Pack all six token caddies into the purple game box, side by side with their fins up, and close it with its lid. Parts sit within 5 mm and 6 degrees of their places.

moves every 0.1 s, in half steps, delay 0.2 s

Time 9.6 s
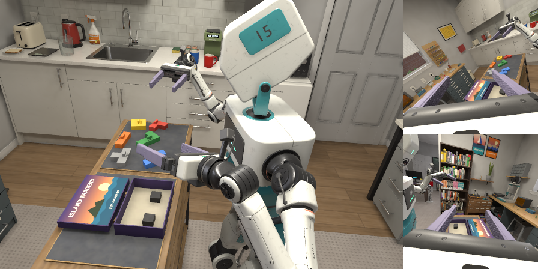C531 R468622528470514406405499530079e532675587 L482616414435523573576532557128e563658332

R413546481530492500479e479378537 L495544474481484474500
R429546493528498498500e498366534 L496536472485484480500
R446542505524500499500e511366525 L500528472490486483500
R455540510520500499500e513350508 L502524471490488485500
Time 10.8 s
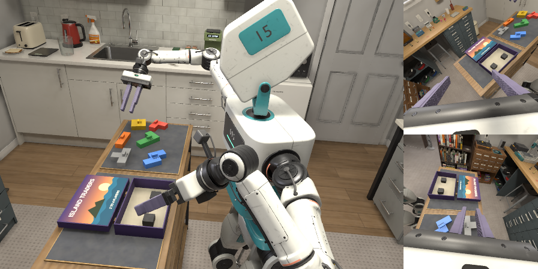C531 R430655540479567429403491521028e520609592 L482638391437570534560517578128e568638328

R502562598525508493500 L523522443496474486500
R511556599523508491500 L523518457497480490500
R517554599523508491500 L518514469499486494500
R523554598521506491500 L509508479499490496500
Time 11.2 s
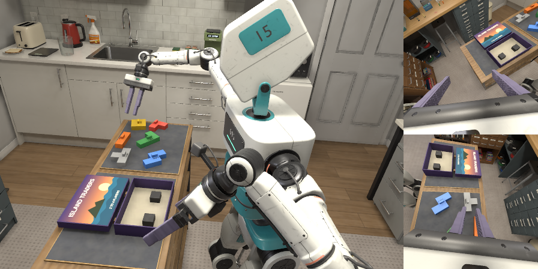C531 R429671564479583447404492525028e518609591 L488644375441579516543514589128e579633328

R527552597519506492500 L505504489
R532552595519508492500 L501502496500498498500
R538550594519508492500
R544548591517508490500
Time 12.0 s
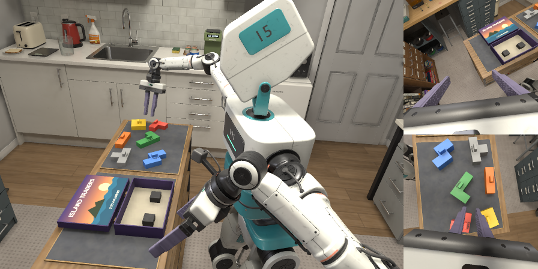C531 R445693605487595473406497534028e521615594 L490646371442581512537513592128e586628329

R527522537507504495500
R517512522
R507506511502500498500
R503504506
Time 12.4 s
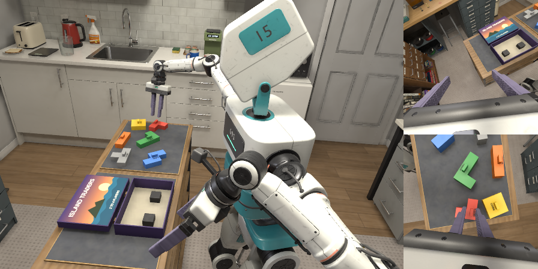C531 R452699615491597479407500537028e523618595 L490646371442581512537513592128e586628329

hold
hold
R492504499
R488514502
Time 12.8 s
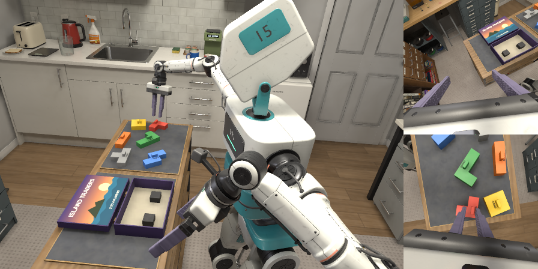C531 R452699616492598479407500537028e523618596 L490646371442581512537513592128e586628329

R490528503
R494538501
R498536500
R498528500
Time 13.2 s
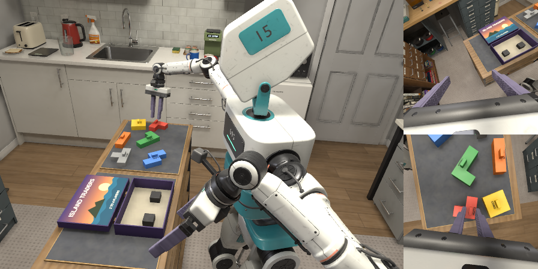C531 R451704616492598479407500537028e520620595 L490646371442581512537513592128e586628329

R498518500
R500510500
R500504500
R500502500
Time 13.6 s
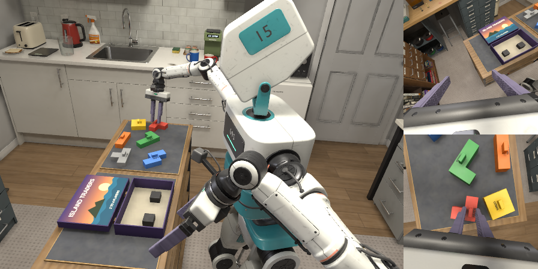C531 R450709616492598479407500537028e518622595 L490646371442581512537513592128e586628329

hold
hold
R500500500500500500472
hold
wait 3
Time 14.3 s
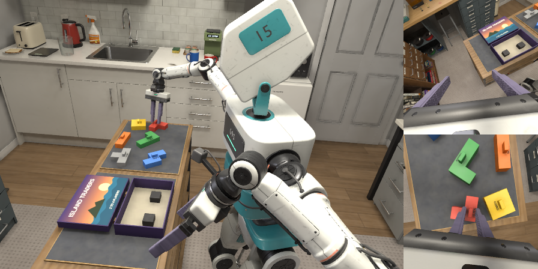C531 R450709616492598479407500537028e518622595 L490646371442581512537513592128e586628329

hold
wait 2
R500492500
R500480500
R500464500
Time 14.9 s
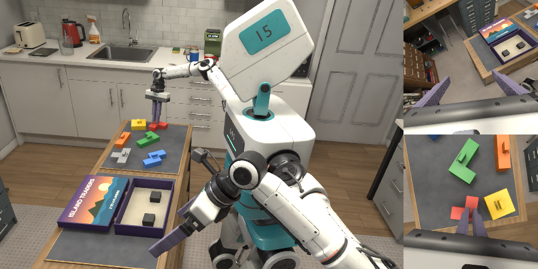C531 R450709616492598479407500537011e518622595 L490646371442581512537513592128e586628329

R500448500
R501432496500502500500
R501422492500504500500
R501424480500506500500e518458496
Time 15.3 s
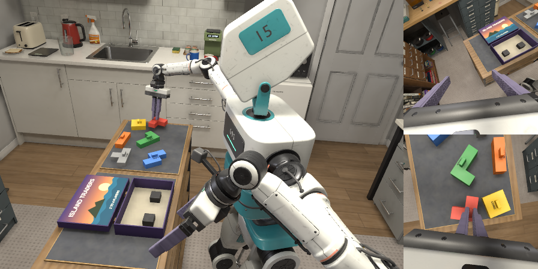C531 R450702616492597479407500537011e520620595 L490646371442581512537513592128e586628329

R502438467500508498500
R503456461500508498500
R503478461500506500500
R502492469
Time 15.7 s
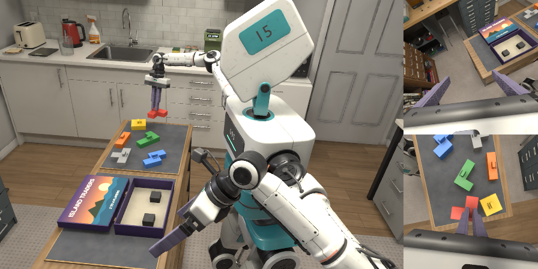C531 R450688613491598480408500540011e524612594 L490646371442581512537513592128e585628329

R499498480498502500500
R498500488
hold
hold
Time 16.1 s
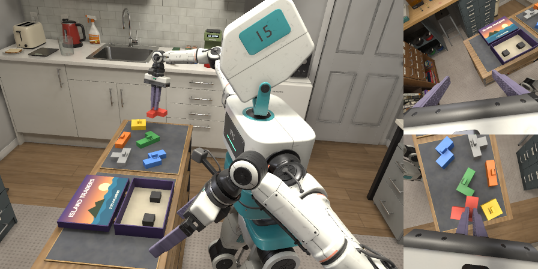C531 R451683606490598481410500544011e527608594 L490646371442581512537513592128e585628329

hold
hold
R502500500
R504500498500502500500
R505502495500504500500
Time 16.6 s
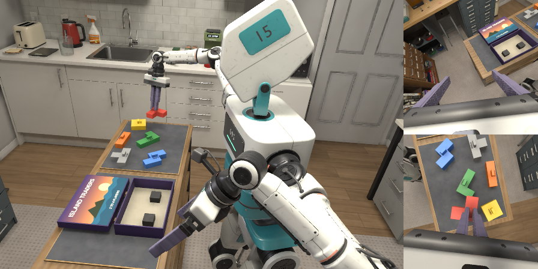C531 R450684605490597480410500544011e527608594 L490646371442581512537513592128e585628329

R509504493500506500500e515504506
R511506491500508500500e519506508
R513508488500508500500e521506507
R514508484500510500500e523504507
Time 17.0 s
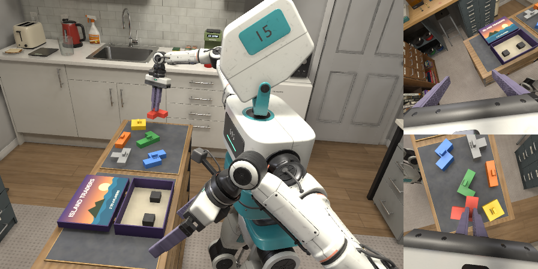C531 R452684604490597480411500546011e530608594 L490646371442581512537513592128e585628329

R515510478500512500500e525504507
R516514470500512498500e527508507
R515516462500514498500e527514509
R512514452500516500500e528522511
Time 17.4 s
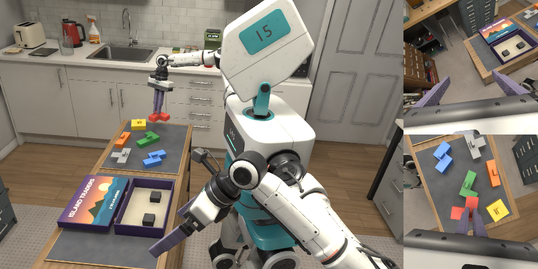C531 R455687600488598482416500554011e535609596 L490646371442581512537513592128e586628329

R509512444500514500500e524528511
R502510439498512500500e513536510
R496506440498512498500e501542510
R494500440500510498500e493544509
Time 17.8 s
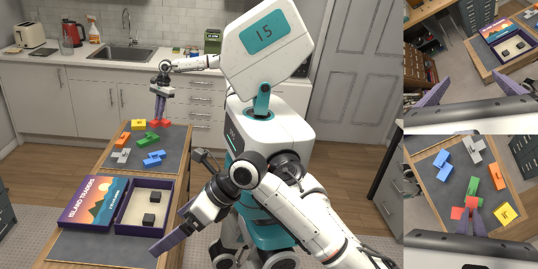C531 R457689589486598483422500563011e541613598 L490646371442581512537513592128e586628329

R493494442500508500500e491544507
R491490447500508500500e489540505
R489488449498506500500e480536503
R488486453498506500500e476532501
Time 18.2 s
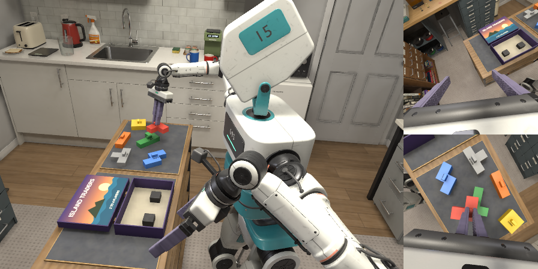C531 R456689576485598484427500569011e540622600 L490646371442581512537513592128e585628329

R488484457500506500500e476524499
R491484463500504500500e476518499
R492486469500504500500
R493486475500504500500
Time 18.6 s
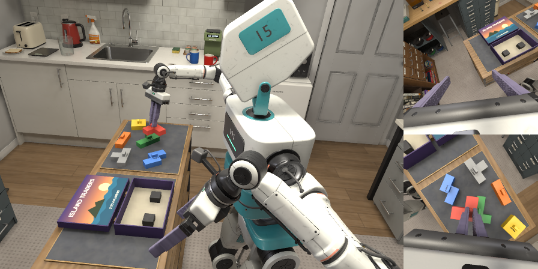C531 R453686566484598485431500572011e535629600 L490646371442581512537513592128e586628329

R495488480
R496490486500502500500
R497494492
hold
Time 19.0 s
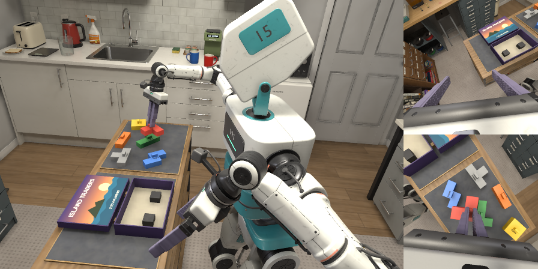C531 R452683561484598485432500574011e531631599 L490646371442581512537513592128e586628329

hold
hold
R500500484500504500500
R502500466500508500500
R503500447500512500500
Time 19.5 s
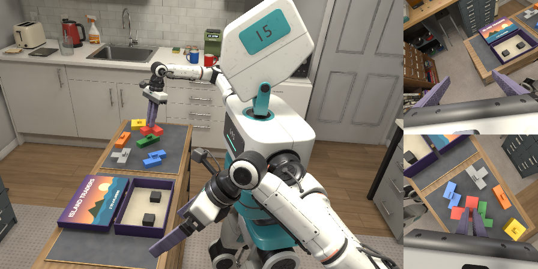C531 R452683560484598485433500574011e530631599 L490646371442581512537513592128e586628329

R503498431500516500500
R501498415500520500500
R501500401498524500500e437514478
R503500397498524500500e430512471 Le500502500
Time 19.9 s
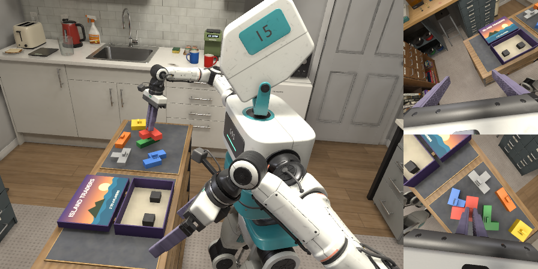C531 R452683550482598487440500580011e526633598 L490646371442581512537513592128e586628329

R505500397498524500500e422512462
R505498397498526500500e417514452
R505500397500526500500e412510441
R503502399500524500500 Le500502500
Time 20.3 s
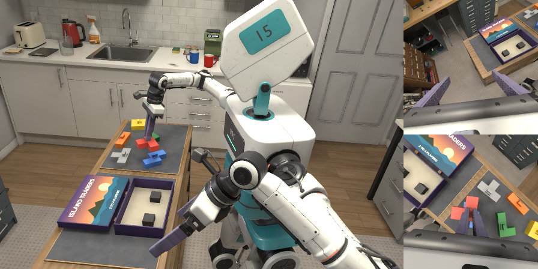C531 R452683528480597490455500589011e510636592 L490646371442581512537513592128e586628329

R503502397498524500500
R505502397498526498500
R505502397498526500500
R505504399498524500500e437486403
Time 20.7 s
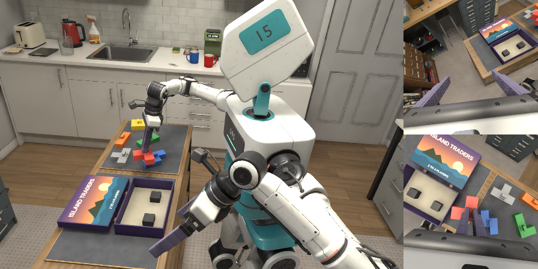C531 R453683505479597494472500596011e491639577 L490646371442581512537513592128e585628329

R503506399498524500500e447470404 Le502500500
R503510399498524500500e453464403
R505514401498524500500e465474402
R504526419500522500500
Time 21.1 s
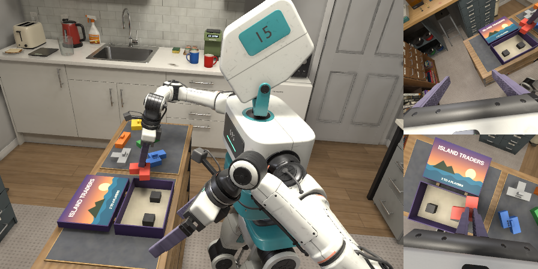C531 R454684482478598498491500600011e476636556 L490646371442581512537513592128e585629329

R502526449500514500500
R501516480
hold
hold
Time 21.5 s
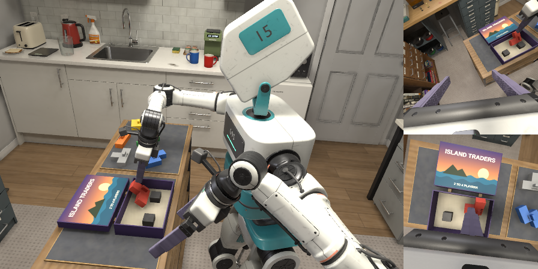C531 R454689465478598502507499600000e470634538 L490646371442581512537513592128e585628329

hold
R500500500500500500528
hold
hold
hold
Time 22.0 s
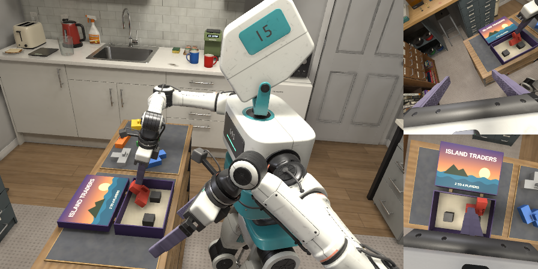C531 R454689465478598502507500600000e470634538 L490646371442581512537513592128e586628329

hold
hold
hold
hold
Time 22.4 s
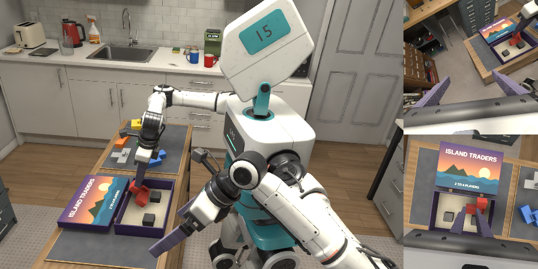C531 R454689465478598502507500600028e470634538 L490646371442581512537513592128e586628329

R507496507501500506500
R514492516500500512500
R525494525500498518500
R534502532501498524500e506484528
R535518536501498526500e507480521
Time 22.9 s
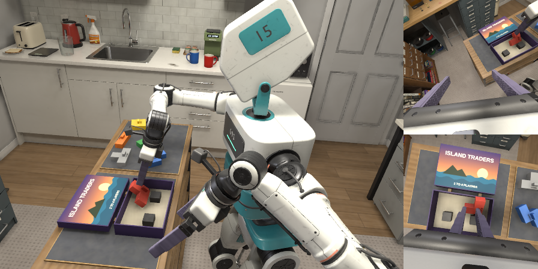C531 R457688467472596502507500600028e471634539 L490646371442581512537513592128e586628329

R530532532503498526500e502494514
R519536520502498518500e500512500
R509536509501498510500e498518496
R502528502501500504500
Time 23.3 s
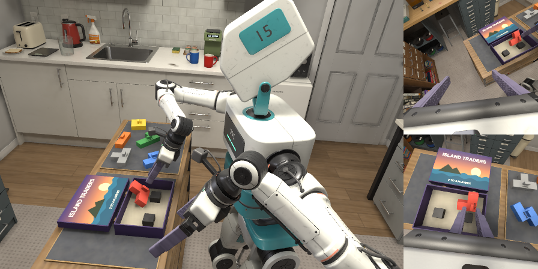C531 R463692473455590502505500600028e472631544 L490646371442581512537513592128e586628329

R502518500
hold
R500502500
hold
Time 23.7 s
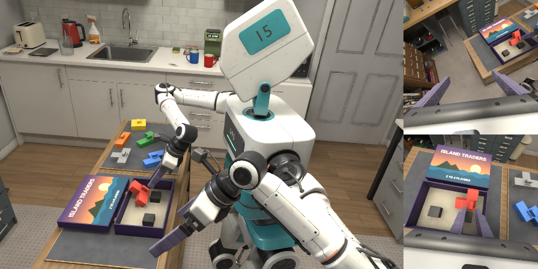C531 R464698474451587502505500600028e472635543 L490646371442581512537513592128e586628329

hold
R492506501
R486514502
R480522503
R476528503
